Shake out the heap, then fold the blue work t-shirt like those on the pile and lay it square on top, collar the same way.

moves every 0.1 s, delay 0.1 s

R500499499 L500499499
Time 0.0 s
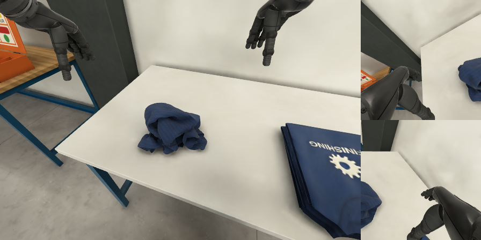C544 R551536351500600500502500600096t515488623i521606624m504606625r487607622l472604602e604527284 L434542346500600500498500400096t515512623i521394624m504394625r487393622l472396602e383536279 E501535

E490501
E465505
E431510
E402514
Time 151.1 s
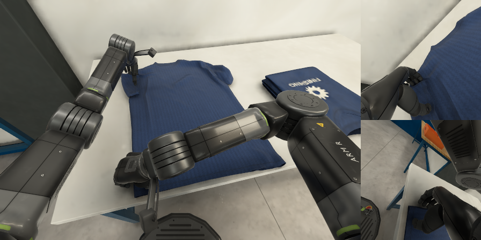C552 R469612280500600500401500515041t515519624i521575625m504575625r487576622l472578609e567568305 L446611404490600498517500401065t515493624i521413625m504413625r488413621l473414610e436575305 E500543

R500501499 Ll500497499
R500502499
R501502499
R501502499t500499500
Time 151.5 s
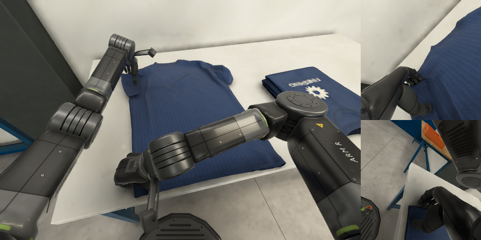C552 R469613280500600500401500515041t515519624i521575625m504575625r487576622l472578609e567568305 L446611404490600498517500401065t515493624i521413625m504413625r488413621l474414610e436576305 E500543

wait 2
Rt500504500i500495500m500495500r500494500l500496500 Lt500495500i500505500m500505500r500505500l499500499
Ll499500499
Ri500495500m500495500r500494500l500496500 Lt500495500i500505500m500505500r500505500l499499499
Rt500504500i500495500m500495500r500494500l500496500 L500499499t500495500i500505500m500505500r500505500
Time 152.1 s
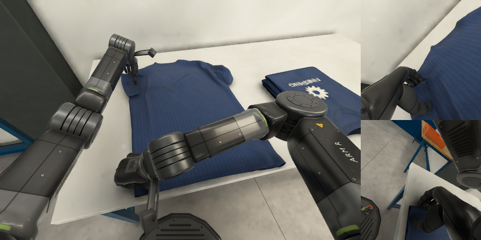C552 R469613280500600500401500515036t515520624i521571625m504570625r487570622l472574609e567568306 L446611404490600498517500401057t515489624i521418625m504417625r488417621l474417611e436575305 E500543

Rt500504500i500495500m500495500r500494500l500495500 Li500505500m500505500r500505500l499497498
Rt500504500i500495500m500495500r500494500l500495500 Lt500496500i500505500m500505500r500505500l499496498
Rt500505500i500495500m500495500r500494500l500495500 Lt500496500i500505500m500505500r500505500l499492498
Rt500505500i500495500m500495500r500494500l500494500 Lt500496500i500505500m500505500r500505500
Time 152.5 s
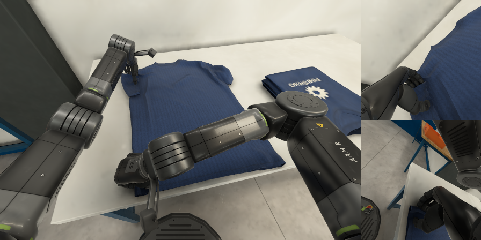C552 R469613280500600500401500515029t515522624i521565626m504565625r487564622l472569609e567568306 L446611404490600498517500401047t515485624i521423625m504422625r488423621l474417611e436575305 E500543

Rt500506500i500494500m500495500r500494500l500494500 Lt500496500i500505500m500505500r500505500
Rt500506500i500494500m500495500r500494500l500494500 Lt500496500i500505500m500505500r500505500
Rt501507500i500494500m500495500r500494499l500494500 Lt500496500i500505500m500505500r500505500
Rt501507500i500494500m500494500r500494499l501494500 Lt500496500i500505500m500505500r500504500
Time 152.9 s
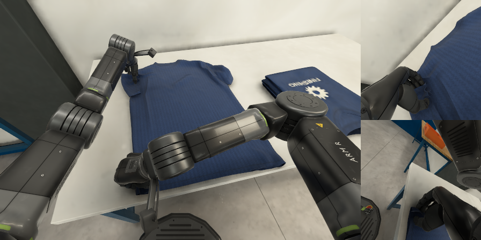C552 R469613280500600500401500515017t514526625i521558626m504558626r487556622l472561610e567568306 L446611404490600498517500401035t515480624i521430625m504430625r488430621l473410609e436575305 E500543

Rt501508500i500494500m500494500r500494500l501494500 Lt500496500i500505500m500505500r500504500
Rt501508499i500494499m500494499r500495500l500494500 Lt500496500i500505500m500505500r500504500
Rt501509499i500493498m500494499r501496500l500494500 Lt500496500i500505500m500505500r500504500
Rt501504499i500498499m500499500l500495499 Lt500496500i500505500m500505500r500504500
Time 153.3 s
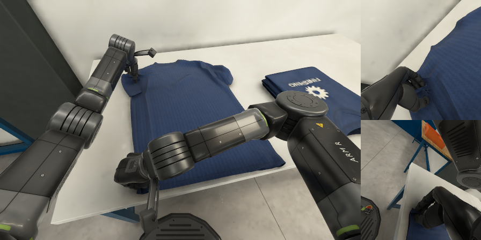C552 R469612280500600500401500515004t514531625i521551626m504551625r487549622l472553610e567568306 L446611404490600498517500401025t515476625i521436625m504436625r488435621l473410609e436575305 E500543

Rt502514496i499493498m500498499 Lt500495500i500505500m500505500r500504500
Rt503525491i498489495m500495497r500499500 Lt500495500i500506500m500505500r500505500
Rt504531487i498484493m501492496 Lt500495500i500506500m500505500r500505500
Rm501493496 Lt500495500i500506500m500506500r500505500
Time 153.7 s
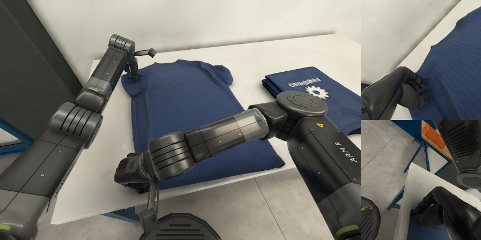C552 R469613280500600500401500515000t514536624i520549625m504549625r488547622l472549609e567568306 L446611404490600498517500401014t515471625i521443626m504442626r488441621l472410609e436575305 E500543

Ri499483492m501492496 Lt500494500i500506500m500506500r500505500
Rt504530487i499483492 Lt500494500i500507499m500506500r500505500
Lt500493499i500507498m500506499r500505500
Lt500492499m500506499r500505500
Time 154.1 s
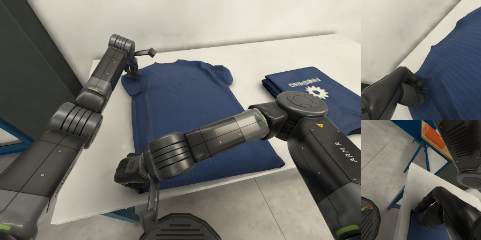C552 R469613280500600500401500515000t514537624i521549625m504549625r488547622l472549609e567568306 L446611404490600498517500401004t515468626i521448626m504449626r488447622l472410609e436575305 E500543

Rm500491496 Lt500491498m501503499r500506500
Lt501480493i498511496m501505497
Lt503469487i497517493m501508495l500501500
Rt504530486i498481491 Lt503466485i497519491m501510494
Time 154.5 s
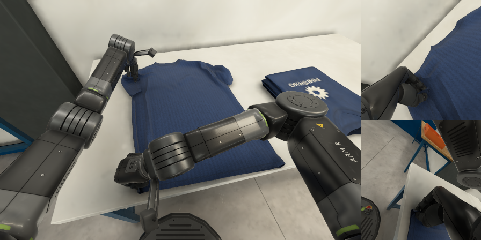C552 R469613280500600500401500515000t514537624i520550625m503548625r488547622l472549609e567568306 L446611404490600498517500401001t515466625i521450626m504450626r488453622l472410609e436575305 E500543

Lm501510495l500502500
Ll500502501
Rm502492496 Lt503467485l500503501
Ll500502500
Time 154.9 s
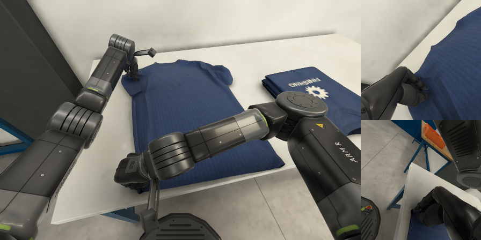C552 R469613280500600500401500515000t514538624i523549625m502548625r488547622l472549609e567568306 L446611404490600498517500401000t516465625i523450626m503451626r488453622l472412609e436575305 E500543

Ll500499500
Ll500499500
hold
Ll501500500
Ll500499500
Rm503492496
R501500499 L501496499501500500500l500499500
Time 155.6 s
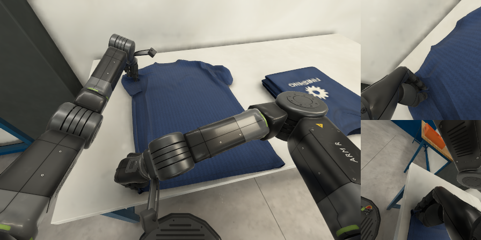C552 R469613280500600500401500515000t514538624i523549625m502548625r488547622l472549609e567568306 L446611404490600498517500401000t516465625i523450626m503451626r488454622l472412610e436575305 E500543

R501499499 L502492498502501500500
R501496499t504529487m500491495 L502486498503502499500
R502493499 L503480498504502499500
R503490499 L504473498505502498500
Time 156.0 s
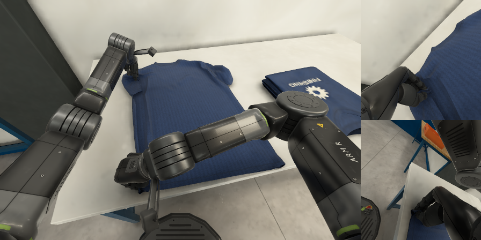C552 R470612280500600500401500515000t515539624i523549625m505549626r488547622l472549609e567568305 L446609404491600500516502401000t516464625i523450626m503452625r488454622l472412610e435576304 E500543

R504488499500501500500 L507470498506503498500
R505487500 L509468498506504498500
R507486501 L510469499506505498500
R510485502 L512470500506505498500
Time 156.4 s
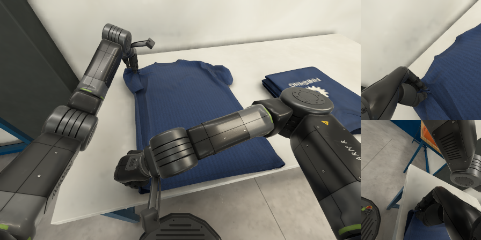C552 R471608280500600500401500515000t515539624i523550626m503549626r488547622l472549609e568565306 L449599404493599508512509401000t516464625i523450626m503452625r488454622l472412610e433577304 E500543

R511485501 L513472500506506498500
R511486501 L514475500506506498500
R510488501 L512478500505505498500
R507491501 L509484500504503498500i496519491
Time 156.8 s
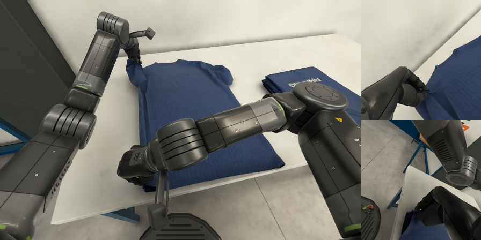C552 R475603281500600500401500516000t515539624i523550626m503549626r488547622l472549609e572561306 L453588404497599516505516402000t516464625i523449626m503452625r488454622l472412610e432576304 E500543

R505494500 L506489499502502499500
L504494499
R501498499 L502496499501501500500
hold
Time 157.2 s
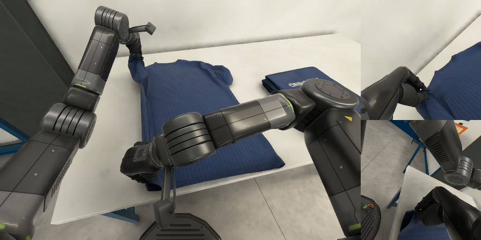C552 R477601281500600500401500516000t515539624i523550626m503549626r488547622l472549609e574560305 L456584405499598520502520402000t516464625i522449626m503452625r488454622l472412610e432575304 E500543

hold
L500499499
hold
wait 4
R503498499500500501500 L503498499
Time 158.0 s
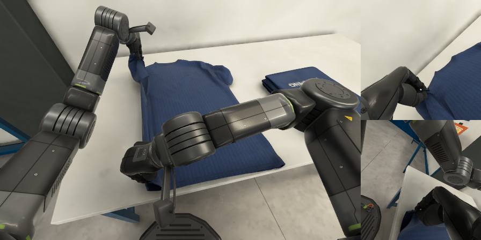C552 R477600281500600500401500516000t515539624i523550626m503549626r488547622l472549609e574559305 L456583405499598520502520402000t516464625i522449626m503452625r488454622l472412610e432575304 E500543

R506497500500500502500 L506497500501501499500
R510496501500500503500 L512495501502502499500
R513495502500500504500 L516493502503504498500
R517493502499500506500 L522492503504505498500
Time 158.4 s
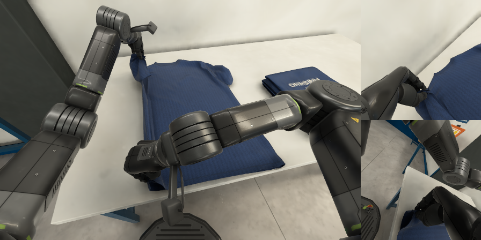C552 R479600282497600500401497516000t515539624i523550626m503549626r488547622l472549609e577560305 L459583405501598522500522402000t516464625i522449626m503452625r488454622l472412610e433575304 E500543

R520492503498500507500 L525492503504505498500
R522493504498500507500 L528494504505505498500e509497502
R522495505498500508500 L528497504505505497500
R521498504498500508500 L528502504505505497500
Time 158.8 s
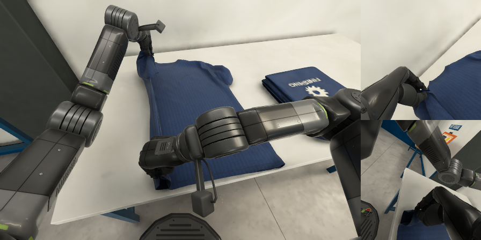C552 R486597283488599498402489516000t515539624i523550626m503549626r488547622l472549609e589562300 L469580407505596527494527404000t516464625i522449626m503452625r488454622l472412610e436574305 E500543

R520501504498500508500 L527506504505505497500
R520504503498500508500 L526510504505505497500
R519506504498500509500 L525514504505505497500
R518507503498500509500 L524517504504504497500
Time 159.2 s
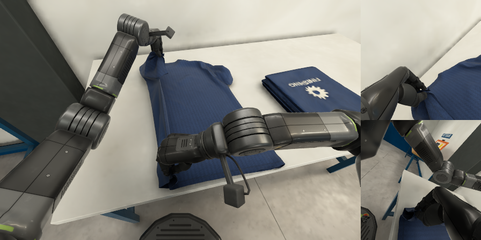C552 R493598285477597495404478516000t515539624i523550626m503549626r488547622l472549609e604566291 L479583409511594532489534406000t516464625i522449626m503452625r488454622l472412610e440576305 E500543

R516508503498500508500e527503474 L523518504504504498500
R512507501499499507500e521485483 L517515503503503498500
R508506501499499505500e514465493 L512513501502502499500
R504504499499499504500e506447502 L508511501501502499500
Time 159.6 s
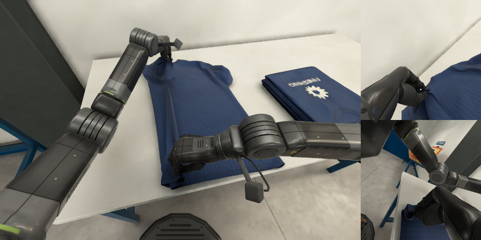C552 R499601286467594493407468516000t515539624i523550625m503549626r488547622l472549609e614566281 L488590411515592536486538409000t516464625i522449626m503452625r488454622l472412610e444579304 E500543

R504504500499500504500e499434505 L508510501
R503506498498500505500e489430508 L508513501501502500500
R505508499498500506500e478427511 L510516501501502500500
R509508503498501506500e473436508 L510517501501502500500e507500499
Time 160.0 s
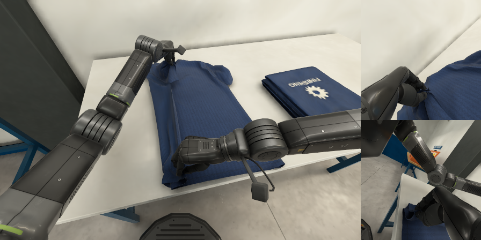C552 R500603286460591491409462516000t515539624i523550625m503549626r488547622l472549609e615544282 L491596412516592536484539409000t516464625i522449626m503452625r488454622l472412610e447581304 E500543

R511508505499502505500 L509517501500502499500e503501502
R509509502499501504500 L507519500500502500500e500505504
R504504500499500503500e498499501 L505508502
R502502498e499500501 L503503500
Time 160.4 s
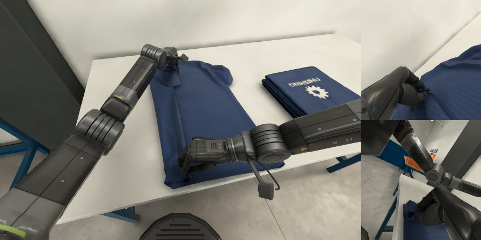C552 R504606288454588491412456517000t515539624i523550625m503549626r488547622l472549609e608527283 L495602413517592536481539410000t516464625i522449626m503452625r488454622l472412610e448580303 E500543

Re501504500 L501502498
R500500498500500500500
R499500499
hold
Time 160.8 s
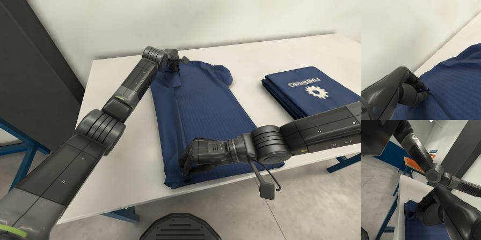C552 R504606288453588490412455518000t515539624i523550625m503549626r488547622l472549609e609528283 L496604413517592536481539410000t516464625i522449626m503452625r488454622l472412610e449581303 E500543

hold
hold
R498499498
R497499498 L498499499
hold
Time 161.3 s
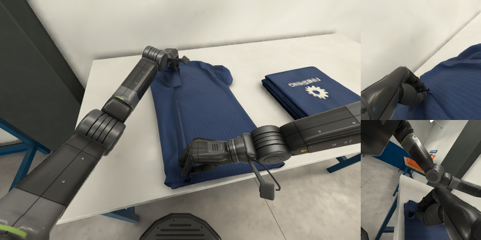C552 R504606287453588490412455518000t515539624i523550625m503549626r488547622l472549609e609528283 L496603413518592536481539410000t516464625i522449626m503452625r488454622l472412610e449581303 E500543

hold
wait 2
R500502499 L499503499498501500500
R501504499e500503502 L499507499496501500500
R502505500e502505500 L499510499494501501500e504487504
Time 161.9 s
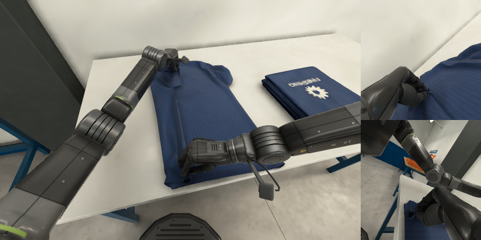C552 R504607287453588490412455518000t515539624i523550625m503549626r488547622l472549609e609529284 L495604413518592535481539410000t516464625i522449626m503452625r488454622l472412610e449580303 E500543

R503504500e502505500 L499509499495500501500e504486504
R502503500e501504500 L498506499e503491504
Re501501500 L499501499499500500500
hold
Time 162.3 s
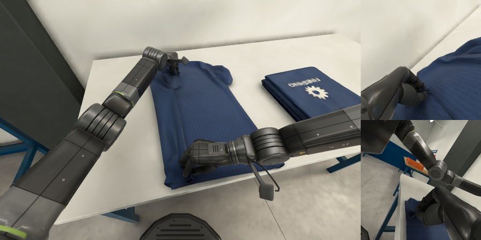C552 R505609288453588490412455518000t515539624i523550625m503549626r488547622l472549609e610531283 L495608413517594530480533408000t516464625i522449626m503453625r488454622l472412610e450576305 E500543

hold
hold
Rt504525489i496485493m501493496r500502500l500502501 Lt502473488i498516493m502505497r499497500
Rt502510495i498498498m501504498r500507500l498508501 Lt500490495i499501499m500492500r499489501l500503501
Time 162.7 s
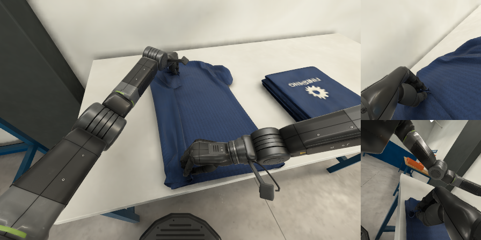C552 R505609288453588490412455518000t515539624i523550625m503549626r488547622l472549609e610531283 L495608413517594529480532407000t516464625i521449626m503453625r488454622l472412610e450576305 E500543

Rt500492500i498512500m501513500r499517500l499517501 Lt499510499i500485500m500479500r498480501l501511501
Rt500485501i497517501m501516500r500519500l500518500 Lt499518500i501480500m500476500r500478501l501511500
Rt501482502i498516500m500514500 Lt500521501i501478499m501482500r499481501l500505499
Rt500490501i499510500m500509500r500507500l501507499 Lt500511501i500488499m501490500r500491499l499498499
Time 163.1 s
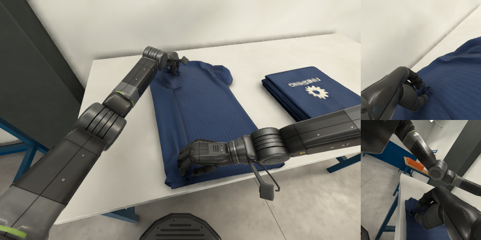C552 R505609288453588490412455518018t515530624i522563626m504563625r487565622l471567610e610531283 L495608413517594529480532407029t515475624i521432626m504430625r487432623l473423610e450576305 E500543

Rt500497500r500503500 Lt500503500i500496499m500497500r501495499l500499499
Ri500501500
hold
hold
hold
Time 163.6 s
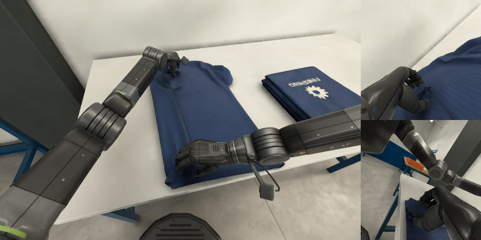C552 R505609288453588490412455518030t515524624i521569626m504569625r487569622l472572609e610531283 L495608413517594529480532407042t515482624i521425625m504425625r488424622l472422609e450576305 E500543

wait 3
R504494500t500495500i500506500m500506500r500506500l500506500e498488497 L498491497
R509489502t500494500e503484491 L498483495
R515482505e511483482 L496475492
R520481508499502499500e520491474 L494473490
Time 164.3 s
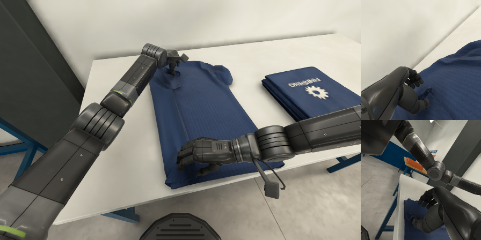C552 R508606288453588490412455518040t515520624i521574626m504574625r487575622l472577609e611528281 L495604412517594529480532408042t515482624i521425625m504425625r488424622l472422609e449576304 E500543

R524478514499504498500t500497500i500503500m500503500r500503500l500503500e523493469 L490470487499500500500
R522482518499507496500t500492500i500508500m500508500r500508500l501506500e519496473 L485473481498500501500
R513488515t500490500i500510500m500510500r500510500l501510500e511496484 L483477481498500502500
R504495507499503498500 L487487487
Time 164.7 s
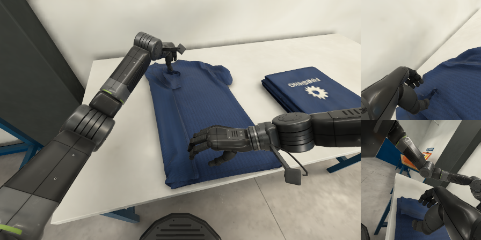C552 R516599295455589493412458523052t515514624i521580626m504580625r487581622l472582609e619526271 L491594407516595528480531407042t515482624i521425625m504425625r488424622l472422609e442578305 E500543

Rl500504500
hold
hold
hold
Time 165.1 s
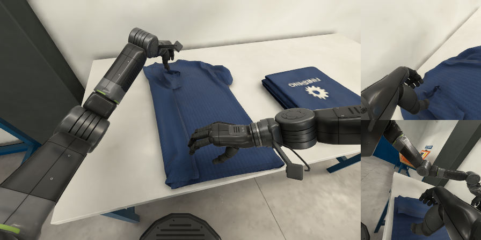C552 R517599296456589492412459525062t515508624i521585626m504585625r487586622l473588609e620525269 L489592405515595527479530407042t515482624i521425625m504425625r488424622l472422609e439578304 E500543

hold
R498497501500502500500 L496496496
R498495504499504499500 L493494493499501501500
R497491508498507499500 L487489488498501502500
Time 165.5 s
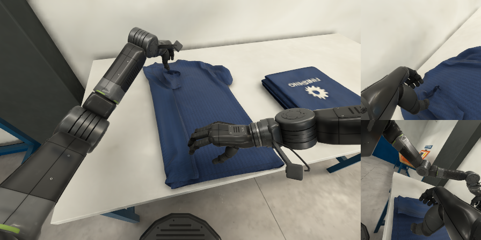C552 R517598296456589493413459526062t515508624i521585626m504586625r487586622l473588609e620525269 L488592404515595527479530407042t515482624i521425625m504425625r488424622l472422609e438578304 E500543

R496488511497510498500 L483485484497501503500
R495484515495514498500 L477480478496501503500
R495482518494516498500 L474477474495502504500
R496481522494518497500 L471476472494502505500
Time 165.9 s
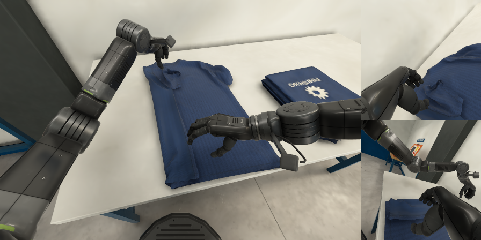C552 R516594301457590494417463541062t515508624i521585626m504586625r487586622l473588609e618521269 L481586397511597523477525406042t515482624i521425625m504425625r488424622l472422609e432578303 E500543

R498482522495518497500 L473477473494502505500
R501486519497514497500 L479483478496502503500
R503490514498510498500 L487488484497502502500
R505493512498507498500e494491498 L492493488
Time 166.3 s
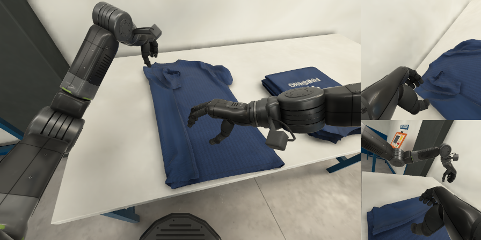C552 R516588310459591498426469560062t515508624i521585626m504586625r487586622l473588609e615513268 L472579388507598517473518405042t515482624i521425625m504425625r488424622l472422609e424576303 E500543

R505494511499506498500e498494498 L493493490498501501500
R506494511499506497500e498496498 L492493489498501501500
R509493514499506497500e499497497 L492494488498502502500
R513493518498507496500e504499495 L492494486498502502500
